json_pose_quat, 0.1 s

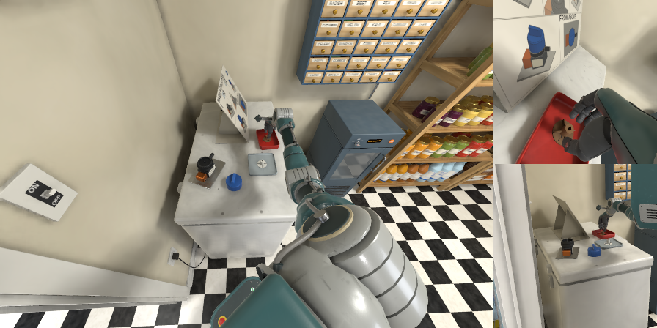R 585 -605 50, 7 3 -100, 82 -57 4, 32, tips 14 23 125, 21 70 125, 4 71 125, -13 71 122, -28 73 109. Base. Head -40 50. Camera 113 -56 651, 49 -41 -77, -64 -77 0
{"arm": {"position": [0.585, -0.605, 0.050], "rotation": [0.005, 0.886, 0.462, 0.038], "gripper": 0.032, "thumb": [0.014, 0.023, 0.125], "index": [0.021, 0.070, 0.125], "middle": [0.004, 0.071, 0.125], "ring": [-0.013, 0.071, 0.122], "little": [-0.028, 0.073, 0.109]}, "base": [0.000, 0.000, 0.000], "head": [-0.698, 0.877]}

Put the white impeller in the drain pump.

{"arm": {"position": [0.573, -0.590, 0.076], "rotation": [0.042, 0.884, 0.462, 0.049], "gripper": 0.033, "thumb": [0.015, 0.023, 0.125], "index": [0.021, 0.070, 0.126]}}
